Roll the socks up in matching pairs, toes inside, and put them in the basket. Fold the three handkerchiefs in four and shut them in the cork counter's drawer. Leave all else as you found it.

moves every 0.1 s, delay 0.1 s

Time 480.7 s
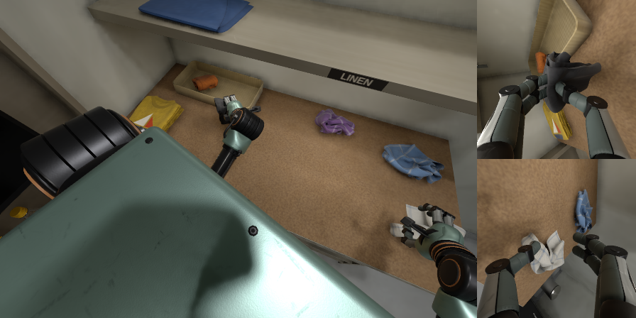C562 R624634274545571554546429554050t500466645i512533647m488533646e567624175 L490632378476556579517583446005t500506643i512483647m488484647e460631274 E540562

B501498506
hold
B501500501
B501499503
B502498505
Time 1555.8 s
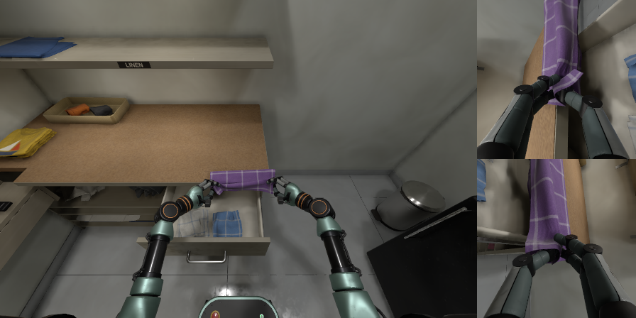C548 R534663363443538573500411546000t500501644i512504646m488504647e567634241 L474664361558538572500589454000t500502645i512498648m488498646e440635239 E500548

R500498503498500500500 L500498503
R501498503 L500498503499500500500
R500498502499500500500 L500499503499500500500
L500499501499500500500
hold
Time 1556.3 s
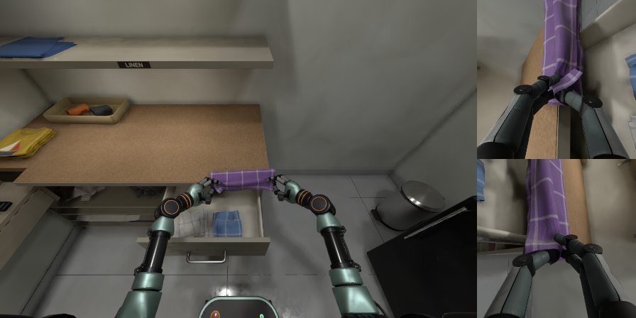C548 R534663365443540572500412548000t500501644i512504646m488504647e567634243 L474664363558540571500587451000t500502645i512498648m488498646e440635242 E500548

hold
hold
R500499499499496502500 L500496502
R501499499498492504500 L501493505499501500500
R502499500497490504500 L501492507498501500500
R502499500497489505500 L501492506498501500500
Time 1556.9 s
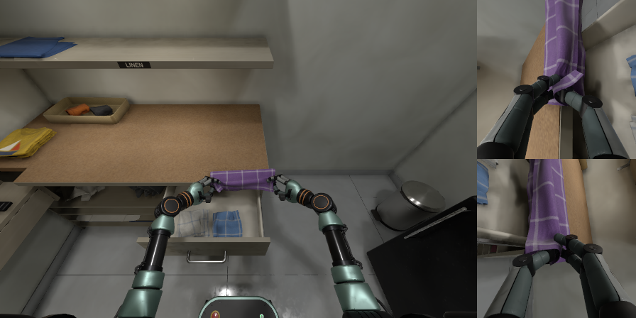C548 R534662365438539568500413550000t500501644i512504646m488504647e570634246 L474663364558540571500587451000t500502645i512498648m488498646e440635243 E500548

R501498499498489505500 L501492505498500500500
R501498498498489505500 L501491506498500500500
R500499498497489505500 L501491506
R500499499497489505500 L501493506498501499500
R500498500499489504500 L501495506
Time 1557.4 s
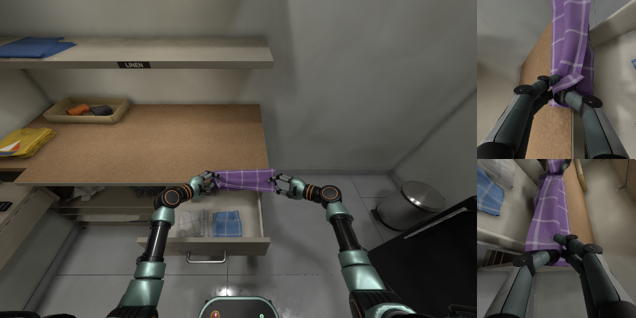C548 R535662364423536553498416554000t500501644i512504646m488504647e575631254 L475659367558543569499585448000t500502644i512498648m488498646e440634247 E500548

R501498500501489502500t500522486 L501498506498501499500
R501499499502489501500 L501500506
R500499499502488501500 L500500507498501500500
R500500499501489502500 L500501506498501500500
R500500500501489502500 L500500506
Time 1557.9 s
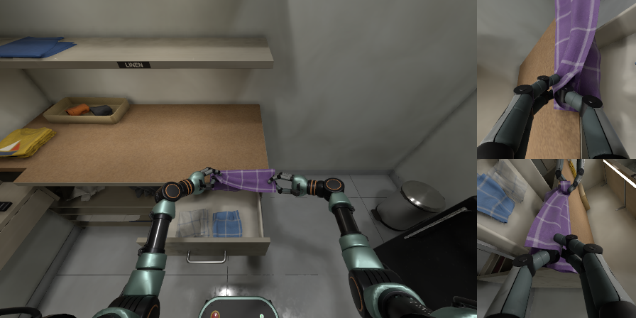C548 R535662364412532536491415552000t500501644i512504646m488504648e577628265 L476658371560544566500583445000t500502644i512498648m488498646e440633252 E500548

R500500499501489501500 L501500506499501499500
R500498499502489501500 L501500506498501499500
R500499499502489501500 L500500507
R500499500501489501500 L500500506498501500500
R499499499501493501500 L500500503
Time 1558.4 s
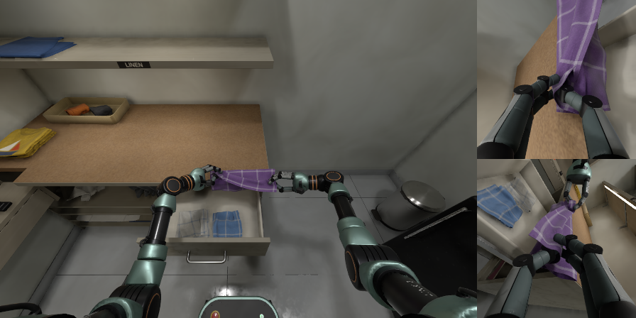C548 R535662363406528518483413547000t500501644i512503646m488505648e576620280 L476659375562546564500581442000t500502644i512498648m488498646e439632258 E500548

R499498499
hold
hold
L500499499
hold
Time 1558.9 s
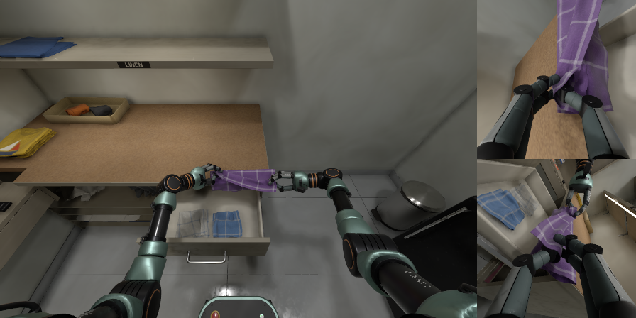C548 R535662363405527514482413546000t500501644i512503646m488505648e576619281 L476659376562547563499581441000t500502644i512498648m488498646e439632259 E500548

L500499500t500478487i500521488m500517491
L500498500t500492493i500508493m500504496
L500497500t500513500i500487498m500487500
L499496500t500521501i500482499m500481501
L499496500t500527503i500478500m500476502
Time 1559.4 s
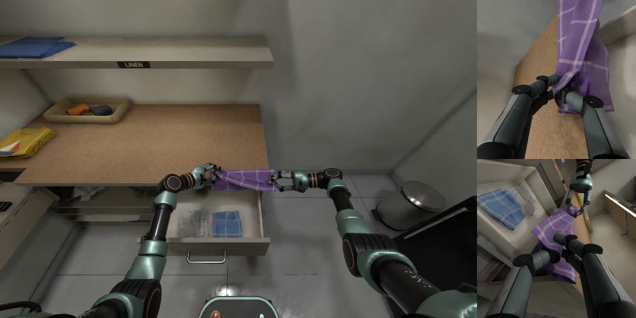C548 R535662363405528514481413546000t500501644i512503646m488505648e576619281 L476659376562547563499581441000t500503643i512495646m488496645e439632259 E500548

L499496501i500483500m500482501
Lt500509500i500490500m500491500
L499497500t500502500i500496500
L499496500
hold
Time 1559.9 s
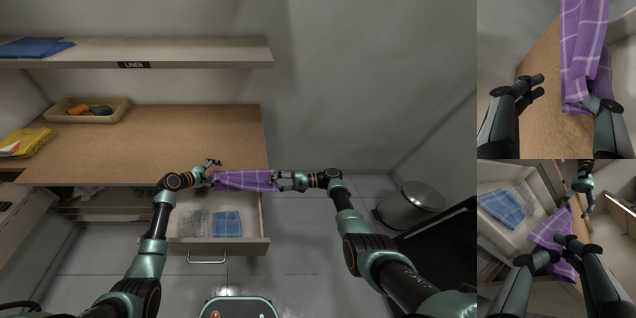C548 R535662363405528514481413546000t500501644i512503646m488505648e576619281 L476658376562547563499581441039t500529645i512473646m488473646e439632260 E500548

L500496500
L500496500
L499496501
L496498500
L493499499
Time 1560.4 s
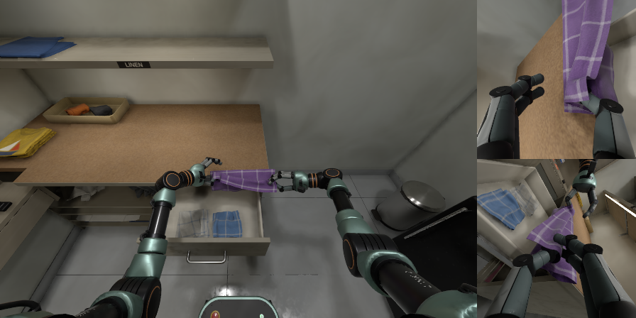C548 R535662363405528514481413546000t500501644i512503646m488505648e576619281 L476656377562547563499581441038t500528646i512473646m488473646e439632260 E500548

L492499499
L492498499
L491498499
L492499499
L492499499
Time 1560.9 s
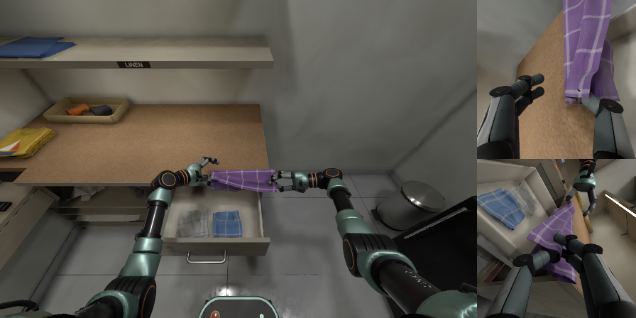C548 R535662363405528514481413546000t500501644i512503646m488505648e576619281 L471656377562547563499581441038t500528646i512473646m488473646e435631260 E500548

L492499499
L492498499
L492497499
L489495498
L487493498
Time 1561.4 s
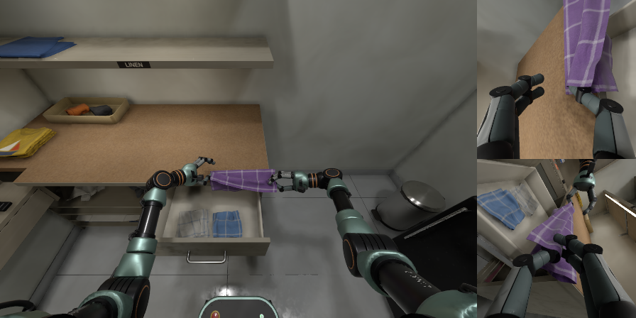C548 R535662363405528514481413546000t500501644i512503646m488505648e576619281 L468656377562547563499581441038t500528646i512473646m488473646e432631260 E500548

L486493498
L486493498
L486492497
L488493497
L493495498
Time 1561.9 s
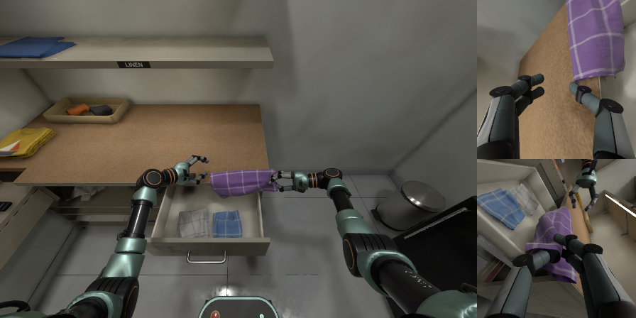C548 R535662363405528514481413546000t500501644i512503646m488505648e576619281 L460652376562547563499581441038t500528646i512473646m488473646e424630260 E500548

hold
hold
hold
hold
hold
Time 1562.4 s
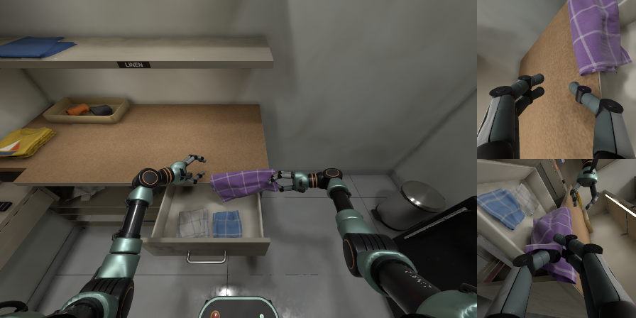C548 R535662363405528514481413546000t500501644i512503646m488505648e576619281 L459651376562547563499581441038t500528646i512473646m488473646e424630260 E500548

hold
hold
hold
hold
hold
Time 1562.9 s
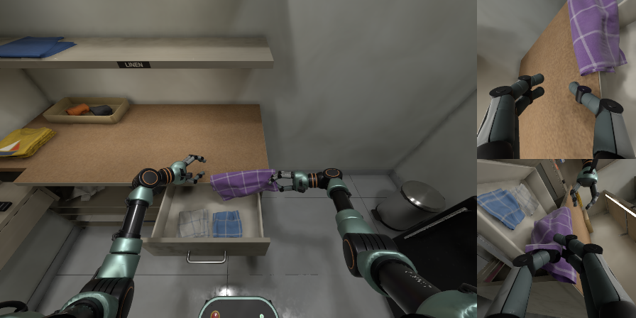C548 R535662363405528514481413546000t500501644i512503646m488505648e576619281 L459651376562547563499581441038t500528646i512473646m488473646e424630260 E500548

hold
hold
hold
hold
hold
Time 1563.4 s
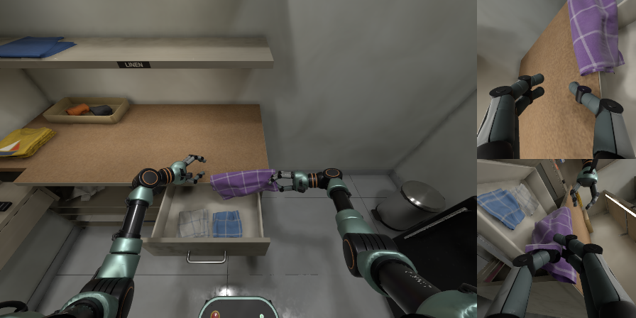C548 R535662363405528514481413546000t500501644i512503646m488505648e576619281 L459651376562547563499581441038t500528646i512473646m488473646e424630260 E500548

hold
hold
hold
hold
hold
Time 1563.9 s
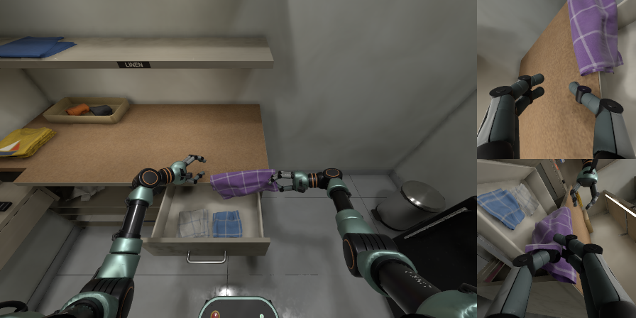C548 R535662363405528514481413546000t500501644i512503646m488505648e576619281 L459651376562547563499581441038t500528646i512473646m488473646e424630260 E500548

R498499499 B500499500
R497499498 B500497500
R495499498 B501496500
R495499498 B501494499
R493498499 B501493499
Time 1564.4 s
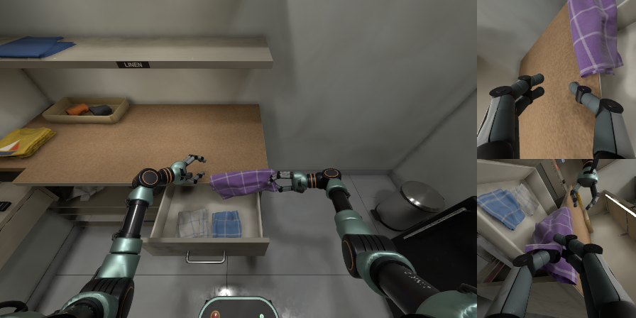C548 R533662363405528514481413546000t500501644i512503646m488505648e576620281 L459651376562547563499581441038t500528646i512473646m488473646e424630260 E500548

R491499498 B501492500
R490499497 B501491500
R489499498 B501490499
R489498498 B501489499
R488499497 B501488499
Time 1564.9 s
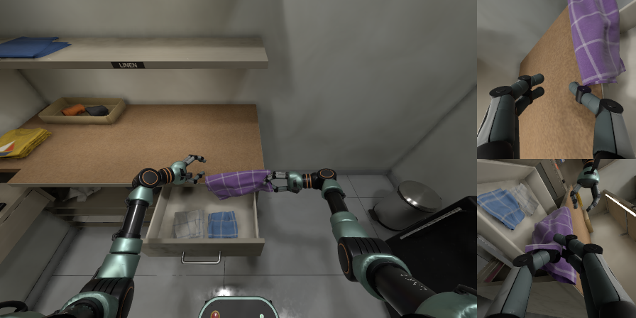C548 R528662363405528514481413546000t500501644i512503646m488505648e573621280 L459651376562547563499581441038t500528646i512473646m488473646e424630260 E500548

R486499497 B502487499
R485499498500499500500 B502486499
R485499498 B502485499
R484499498 B501485499
R484499496 B502484499
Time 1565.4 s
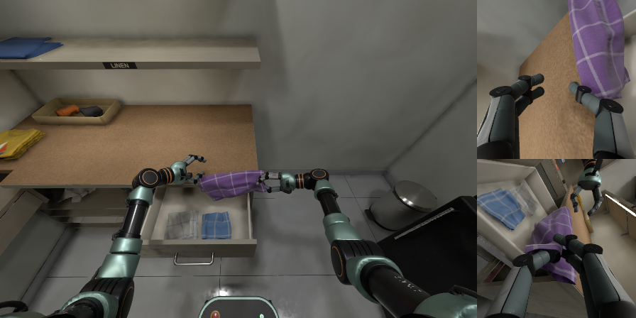C548 R520662362405528513481413546000t500501644i512503646m488505648e568623278 L459652376562547563499581441038t500528646i512473646m488473646e424630259 E500548

R482499496 B502483499
R482498497 B502483499
R482498498 B502483499
R482499497 B502483499
R482499497 L500499499 B502483499
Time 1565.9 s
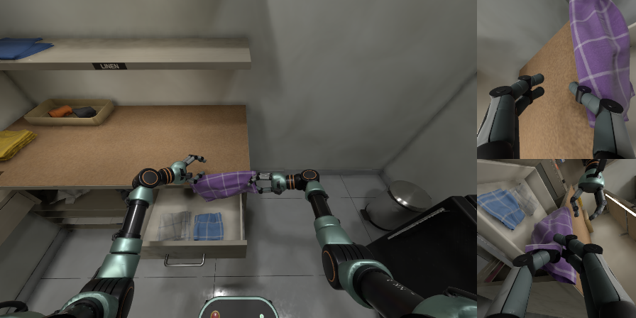C548 R511662361405528513481413546000t500501644i512503646m488505648e563624277 L459651376562547563499581441038t500528646i512473646m488473646e423630260 E500548

R482499497 B502483499
R481499497 B502482499
R483499497 B502483499
R483499497500499500500 B502483499
R483498497 B502483499
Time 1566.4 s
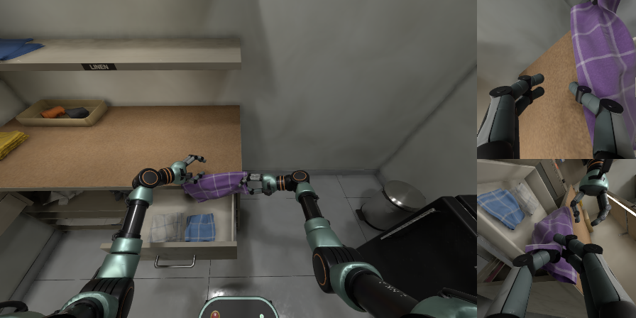C548 R501662360405528513481413546000t500501644i512503646m488505648e557625275 L459651376562547563499581441038t500528646i512473646m488473646e424630260 E500548

R483498497 B502484499
R484499497 B502485499
R484499497 B502485499
R486499497 B501486499
R486498497 B501487499
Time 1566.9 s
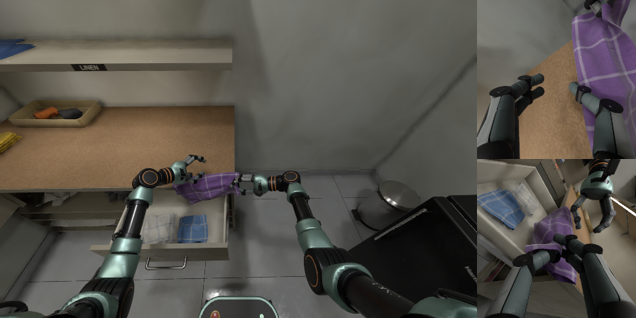C548 R493662359405528513481413546000t500501644i512503646m488505648e552625274 L459652376562547563499581441038t500528646i512473646m488473646e424630260 E500548

R488499497 B501488499
R488499498 B502488499
R489499498 B502489500
R491499498 B501491500
R493500498 B501493500
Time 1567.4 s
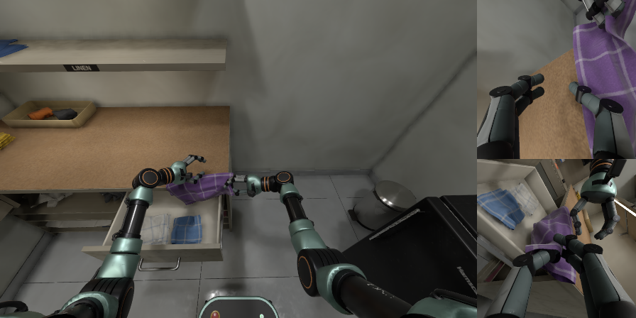C548 R487662358405528513481413546000t500501644i512503646m488505648e548625274 L459652376562547563499581441038t500528646i512473646m488473646e424630260 E500548

R493499498 B501494499
R493498498 B501494499
R496499499 B500495500
R498499499
B500499500
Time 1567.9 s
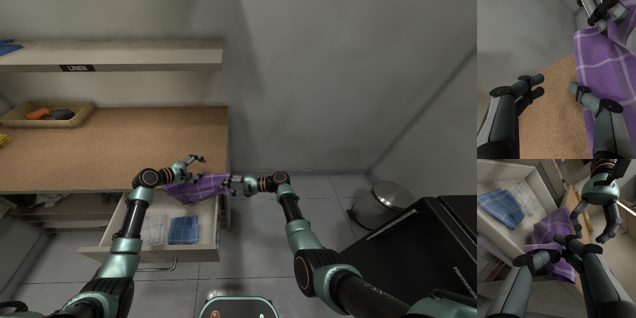C548 R484662358405528513481413546000t500501644i512503646m488505648e546625274 L459652376562547563499581441038t500528646i512473646m488473646e424630260 E500548

hold
hold
R500499499
hold
hold
L501499499499500500500t500499500
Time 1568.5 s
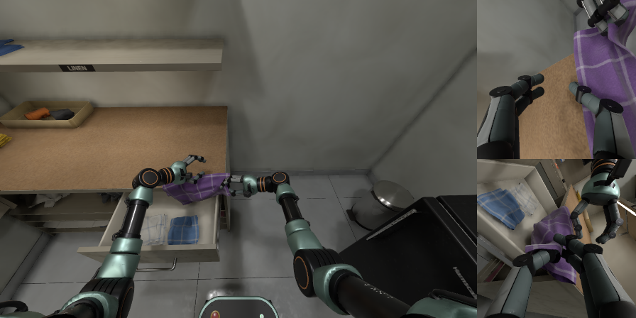C548 R484662358405528513481413546000t500501644i512503646m488505648e546625274 L459652376562547563499581441038t500528646i512473646m488473646e424630260 E500548

L506498499493497501500t500497499i500501500m500501500
R501499498 L511497499487494502500t500492498i500505499m500505499
L513497499484492503500t500498500i500501500m500502500
R502500497 L513498499484491503500t500493499i500506499m500506499
R501500497 L513497499484491502500t500500501i500501500m500501500
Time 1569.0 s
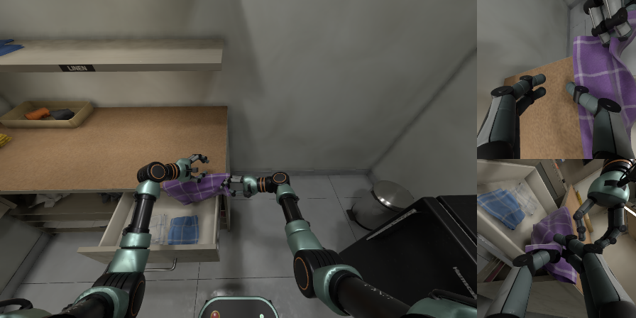C548 R484662358405528513481413546000t500501644i512503646m488505648e546625274 L463651376555560558503569427031t500524645i512475646m488476646e430630263 E500548

L512497499483492502500t500502501i500500501m500500501
R500499498501499500500 L512497500483492503500
R500499497 L512498500483492503500
R501499497 L513498499483491503500
R501499497 L513498499484492503500
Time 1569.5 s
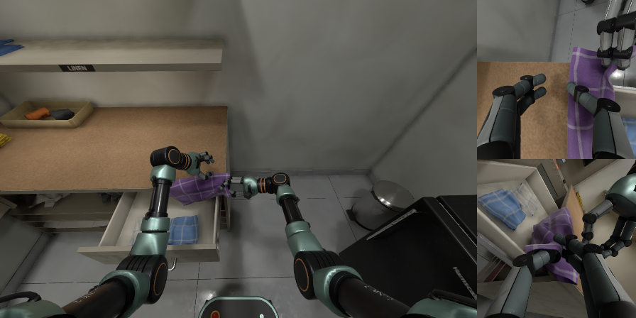C548 R484663357405528512480413545000t500501644i512503646m488505648e546626273 L469651376544577545513544411032t500525646i512476647m488476647e442627271 E500548

R501499497 L513500499485497504500
L512503499486503505500
R500500497 L513504499486505506500
L513504498486505506500
R500500497 L513504498486505505500
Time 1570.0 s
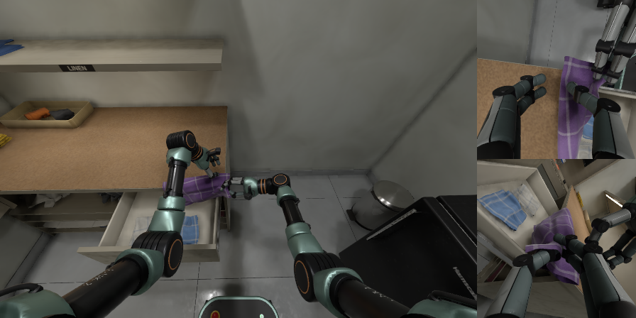C548 R484663356405528512480413545000t500501644i512503646m488505648e546626272 L476653375536590523511520403032t500525646i512476647m488476647e450620283 E500548

R501499497 L513504498487505505500
R501500496 L513504498487505506500
L512503498488505506500
R500499498 L507501499492503503500
L502500499
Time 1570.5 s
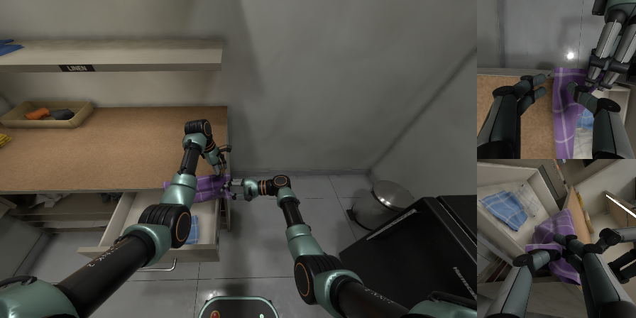C548 R484663355405528512480413545000t500501644i512503646m488505648e546627271 L482656374528596498501498400032t500525646i512476647m488476647e455608295 E500548

hold
hold
hold
hold
L500501498
L499504497
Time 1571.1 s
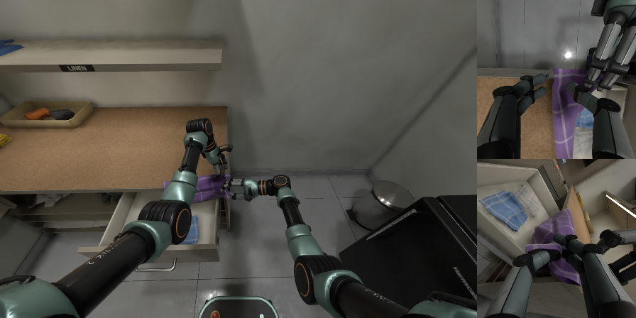C548 R484663355405528512480413545000t500501644i512503646m488505648e546627271 L482656374528596497501497400032t500525646i512476647m488476647e455607297 E500548

L499505497
L499504498
L500504498
L500504497
L500504497
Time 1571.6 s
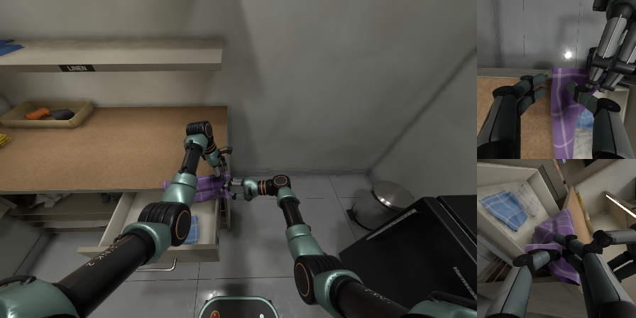C548 R484663355405528512480413545000t500501644i512503646m488505648e546627271 L482658373528596497501497400032t500525646i512476647m488476647e455607296 E500548

L500504498
L500504499
L500503499
L500502499
L500503498
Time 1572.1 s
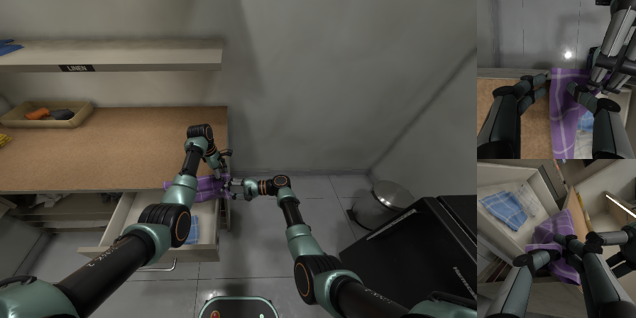C548 R484663355405528512480413545000t500501644i512503646m488505648e546627271 L482661373528596497501496400032t500525646i512476647m488476647e455608295 E500548

L499504498
L499503499
L500501499
Lm500499500
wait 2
Lt500495500i500506500m500504500
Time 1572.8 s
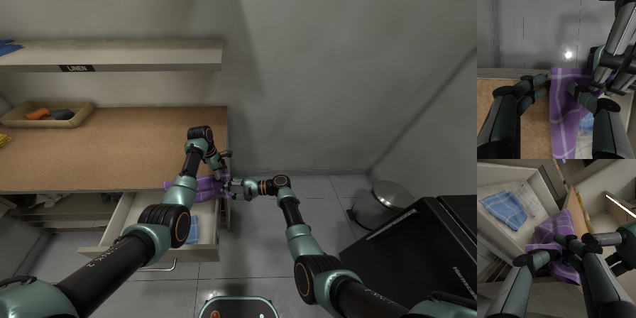C548 R484663355405528512480413545000t500501644i512503646m488505648e546627271 L482663373528596497501497400031t500525646i512476647m488477646e455608295 E500548

L500500497
L500500496t500495500i500506500m500504500
Lt500495500i500506500m500505500
L500500496t500495500i500506500m500505500
L500500496t500495500i500506500m500505500
